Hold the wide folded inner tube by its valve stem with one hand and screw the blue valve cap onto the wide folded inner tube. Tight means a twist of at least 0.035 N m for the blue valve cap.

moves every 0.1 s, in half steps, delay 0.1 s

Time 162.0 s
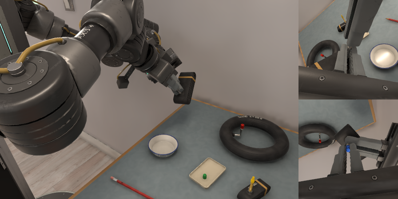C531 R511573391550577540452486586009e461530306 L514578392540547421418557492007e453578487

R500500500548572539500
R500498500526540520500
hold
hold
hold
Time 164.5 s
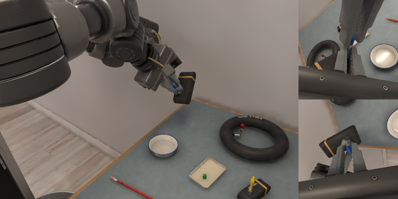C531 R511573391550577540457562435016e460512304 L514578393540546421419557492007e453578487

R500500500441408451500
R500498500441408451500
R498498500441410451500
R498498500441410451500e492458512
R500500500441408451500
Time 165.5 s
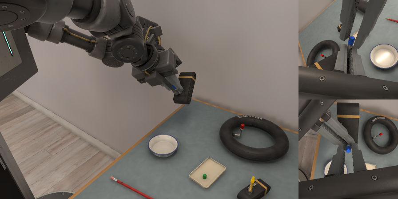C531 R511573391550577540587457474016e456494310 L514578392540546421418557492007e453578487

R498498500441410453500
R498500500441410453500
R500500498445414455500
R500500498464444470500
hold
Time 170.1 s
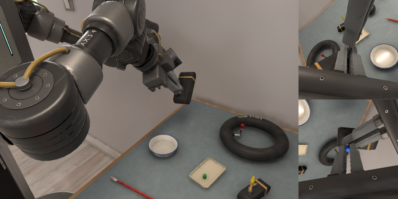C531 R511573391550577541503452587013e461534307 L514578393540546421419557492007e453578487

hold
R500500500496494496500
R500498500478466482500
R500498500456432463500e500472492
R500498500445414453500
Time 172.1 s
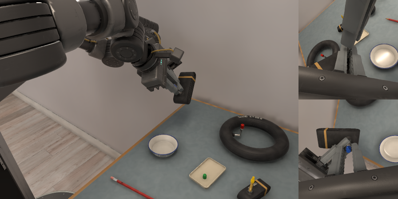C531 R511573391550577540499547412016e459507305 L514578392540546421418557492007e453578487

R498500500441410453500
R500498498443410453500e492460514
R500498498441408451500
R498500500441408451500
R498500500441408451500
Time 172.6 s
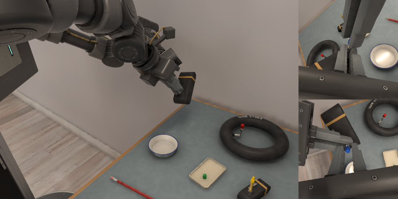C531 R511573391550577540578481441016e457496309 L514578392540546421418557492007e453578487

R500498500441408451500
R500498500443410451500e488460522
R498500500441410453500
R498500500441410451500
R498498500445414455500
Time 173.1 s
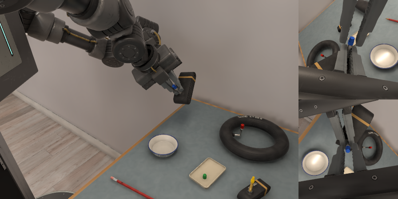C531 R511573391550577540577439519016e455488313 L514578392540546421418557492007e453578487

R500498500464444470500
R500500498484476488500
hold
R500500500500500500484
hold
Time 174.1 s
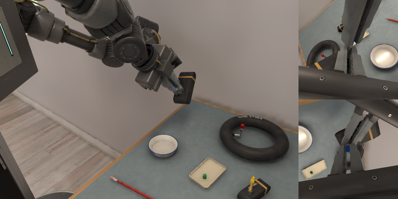C531 R511573391550577540547437561009e453485316 L514578393540546421418557492007e453578487

R500500500557588547500
R500500500559590547500e510532478
R500500500559590547500
R500498500559590547500
R500498500559590549500
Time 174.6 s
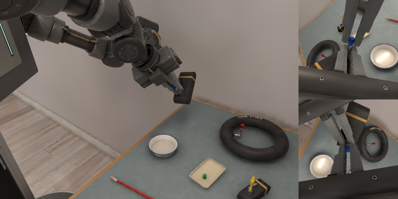C531 R511573391550577540586451485009e456492311 L514578393540546421418557492007e453578487

R500500500559590549500
R500500500559590547500e508534484
R500498500559590547500
R500498500559592547500
R500498500559592549500
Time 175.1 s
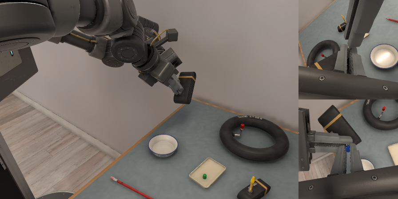C531 R511573391550577540552511415009e458501307 L515578392540546421418557492007e453578487

R500500500559590547500
R500500500559590547500e504532490
R500498500559592547500
R500498500559590547500
R500498500559590549500
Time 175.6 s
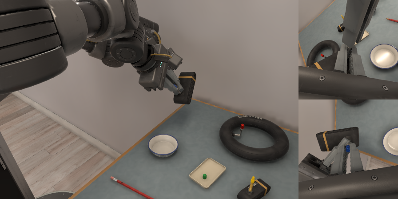C531 R511573391550577540467560427009e460510305 L515578392540546421419557492007e453578487

R500500500559590549500
R500500500559592549500
R500500500559592547500e504534502
R500498500559592549500
R500498500559590549500
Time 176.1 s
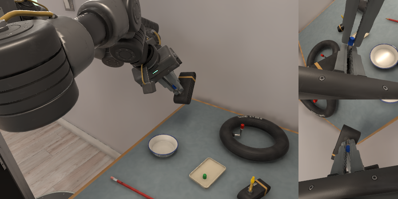C531 R511573391550577540414547519009e461522304 L514578392540547421419557492007e453578487

R500500500559590549500
R500500500559592547500
R500500500559592547500e500528506
R500498500559590547500
R500498500559590549500
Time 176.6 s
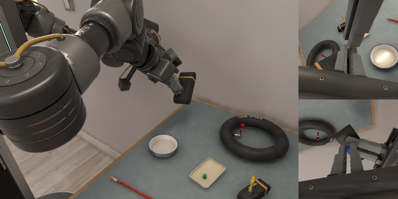C531 R511573391550577540444493583009e461529305 L514578392540547421418557492007e453578487

R500500500555586547500
R500500500536556528500
R500500500516524512500
hold
hold
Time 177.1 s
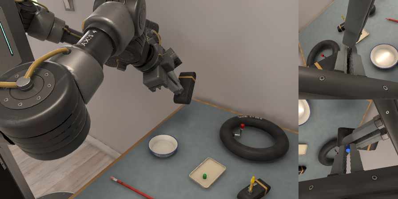C531 R511573391550577540503452588009e461534307 L514578393540546421418557492007e453578487

R498498500500500498510
R498498500500500498507
hold
R500500500
R500500500496494498500
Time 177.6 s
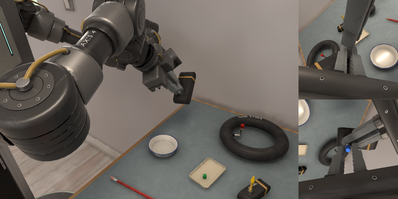C531 R511573391550576541503451587016e461534307 L514578393540546421418557492007e453578487

R500500500476466482500
R498500500456432463500
R498500500445414453500e498466492
R500498498441410453500
R500498500441408451500
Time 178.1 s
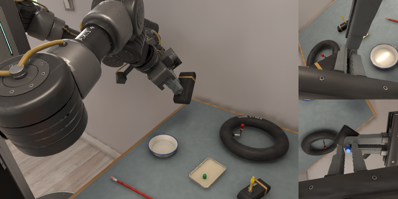C531 R511573391550577540447490584016e461528305 L514578392540546421419557492007e453578487

R498500500441408451500
R500498500441410451500
R500498500441408451500
R498498500441410453500e498458500
R498500500441408451500
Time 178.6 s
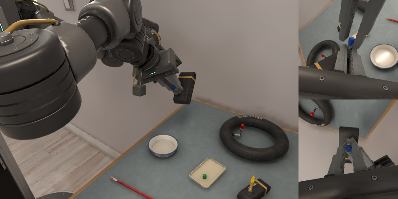C531 R511573391550577540414549513016e461520304 L514578392540546421418557492007e453578487

R500498500441408451500
R500498500441410451500
R498498500441410451500
R498500500441408451500e496460506
R498500500441408453500
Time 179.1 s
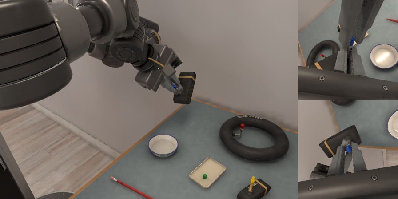C531 R511573391550577540457562435016e460513305 L514578392540546421419557492007e453578487

R500500500441408451500
R498500500441408451500
R500500498441410451500
R500498498441410453500e492458512
R500498500441408451500
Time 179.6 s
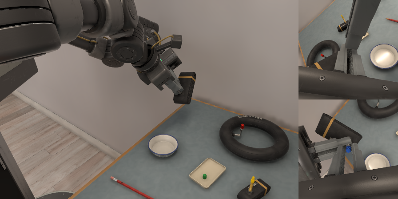C531 R511573391550577540542519411016e459504306 L514578392540546421418557492007e453578487

R500498500441408451500
R498500500441410451500
R498500500441410451500
R498500500441408453500e488458520
R500498498441408453500
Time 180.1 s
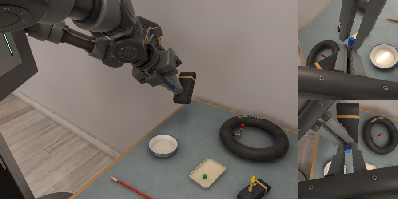C531 R511573391550577540586457474016e457495310 L514578392540546421418557492007e453578487

R500498500447416455500
R498500498464446472500
R498500498484476488500
hold
R500500500500500500484
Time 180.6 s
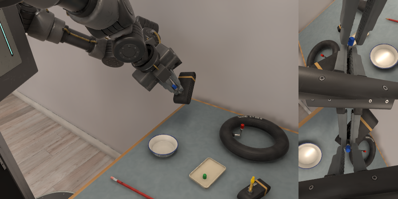C531 R511573391550577540571437532016e454488314 L514578392540546421418557492007e453578487

hold
hold
R500498500
R500498500504506502500
R500498500524536518500
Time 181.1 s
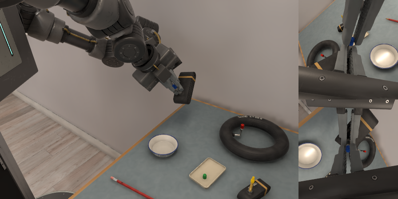C531 R511573391550577540572437531009e454488314 L514578393540546421418557492007e453578487

R500500500546568537500
R500500500557586547500
R500500500559590547500e508530480
R500500500559590547500
R500498500559592549500
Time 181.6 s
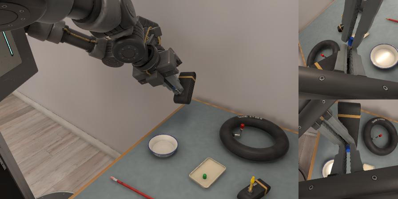C531 R511573391550577541583472452009e457495309 L514578392540547421418557492007e453578487

R500498500559592549500
R500500500559592549500
R500500500559590547500
R500500500559592547500
R500498500559592547500e506534492
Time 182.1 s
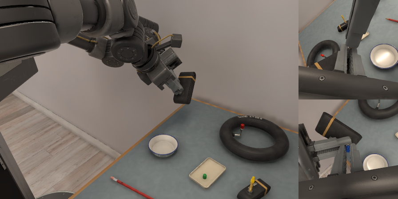C531 R511573391550577540529529409009e459504306 L514578392540546421418557492007e453578487

R500498500559590549500
R500498500559590549500
R500500500559592549500
R500500500559592547500e504534498
R500500500559592547500
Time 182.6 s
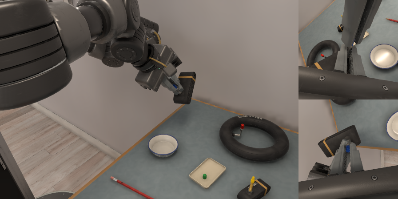C531 R511573391550577540445564446009e460513305 L514578392540546421418557492007e453578487

R500498500559592549500
R500498500559592549500
R500500500559592547500
R500500500559590547500e502532500
R500500500561592549500
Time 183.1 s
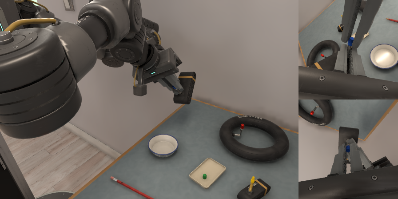C531 R511573391550577540414537537009e461522305 L514578392540547421418557492007e453578487

R500498500559590547500
R500500500557590547500
R500500500559590547500
R500500500559590549500e500528504
R500500500557586545500
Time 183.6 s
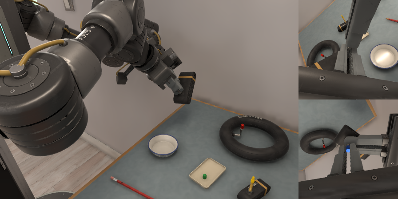C531 R511573391550577540467474591009e461531306 L514578393540547421418557492007e453578487

R500498500538556530500
R500498500516524512500
hold
hold
R500500500500500500510
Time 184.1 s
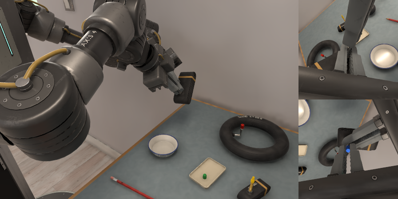C531 R511573391550577541503452587009e461534307 L514578393540546421419557492007e453578487

R500498500500500500507
hold
hold
R498500500496494496500
R498500500476466480500
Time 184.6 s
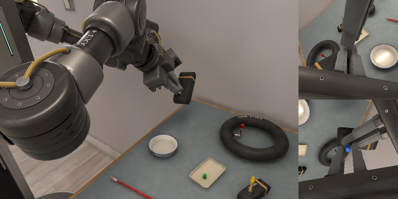C531 R511573391550577541503452587016e461534307 L514578392540546421418557492007e453578487

R498500500456434463500
R500500500445414455500
R500500500441408453500
R500498498441408451500e500464490
R498498500441410451500
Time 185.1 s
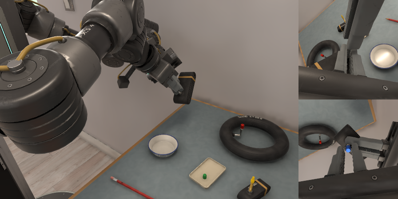C531 R511573391550577541433504575016e461527305 L514578393540546421418557492007e453578487

R498498500441410451500
R498500500441410453500
R500500500443408451500e498466494
R500498500443410453500
R500498500441408451500
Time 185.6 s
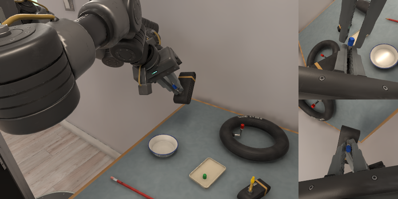C531 R511573392550577541416553503016e461521304 L514578393540546421418557492007e453578487

R498498500441408451500
R498500500441408451500
R500500498441410451500e496460506
R500500500441410451500
R498498500443410451500
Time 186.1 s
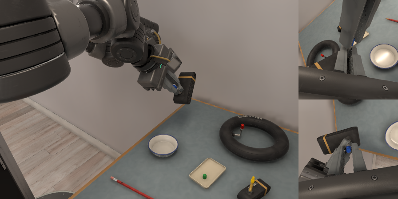C531 R511573391550577540473558423016e460511305 L514578392540546421418557492007e453578487

R498500500441408451500
R500500498441410451500e492458508
R500498500441410453500
R498498500441410453500
R500498500441410451500
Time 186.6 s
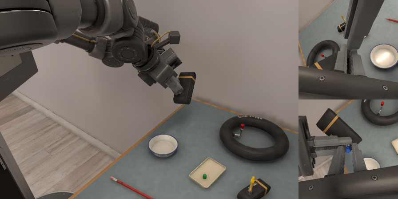C531 R511573392550577540563500422016e458500308 L514578393540546421418557492007e453578487

R498500500441408451500
R500500498441408453500
R500500498441408451500e490462520
R500500500441408451500
R498498500445416455500
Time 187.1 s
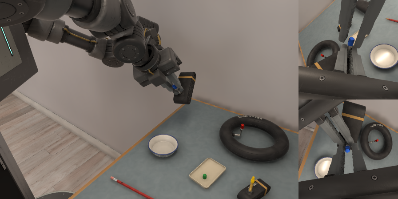C531 R511574391550577540585448493016e456493311 L514578392540546421418557492007e453578487

R498498500464444472500
R498498500484476488500
hold
R500500500500500500484
R500500500
hold
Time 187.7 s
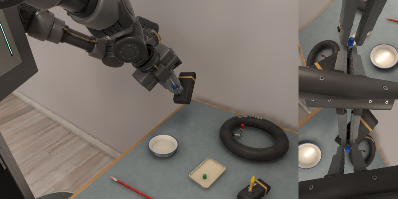C531 R511573391550577540571437531016e455488314 L514578393540546421418557492007e453578487

hold
hold
hold
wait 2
R500498500504506502500
R500500500524536518500
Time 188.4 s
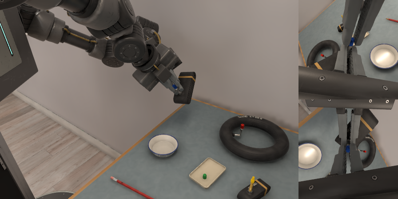C531 R511573391550577540571437531009e455488314 L514578393540546421418557492007e453578487

R500500500544568535500
R500500500555586545500e508530480
R500498500559590547500
R500498500559590547500
R500500500559590549500
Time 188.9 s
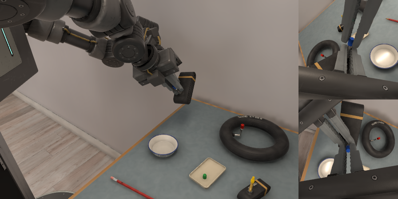C531 R511573391550577540585466459009e457496309 L514578393540546421418557492007e453578487

R500500500561592549500
R500500500559592547500e508536486
R500500500559590547500
R500498500559590549500
R500500500559592549500e506534494
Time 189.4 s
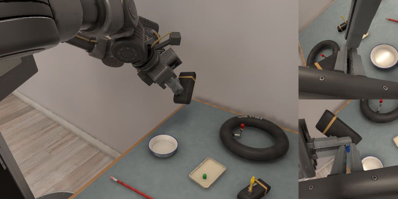C531 R511573391550577540537523410009e459504306 L514578392540547421418557492007e453578487

R500500500559592549500
R500500500559592547500
R500498500559590547500
R500498500559592547500
R500500500559592549500e504534500
